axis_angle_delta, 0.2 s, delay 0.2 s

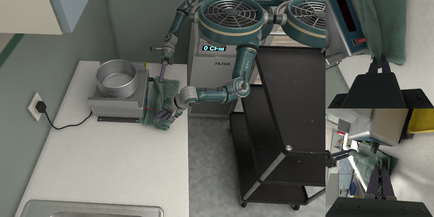R 397 213 937, 19 85 -50, 18 -53 -83, 6. L 393 476 961, 53 -12 -84, -82 19 -54, 9. Camera 338 1072 1796, 4 -62 -79, -100 -5 0

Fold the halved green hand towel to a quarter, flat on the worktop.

right position: 0.1 -0.8 0.0; rotation: -0.99 0.08 -0.10 0.2; gripper: 0.7
left position: 0.0 0.0 0.0; rotation: 0.49 0.85 0.20 0.2; gripper: 0.7
